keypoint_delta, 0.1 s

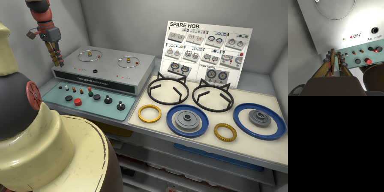R -441 441 780, -1 100 -1, 86 0 -51, 9. Base. Camera 1381, -1 66 75, 100 1 0

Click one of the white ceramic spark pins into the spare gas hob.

R517498567507500496492500505
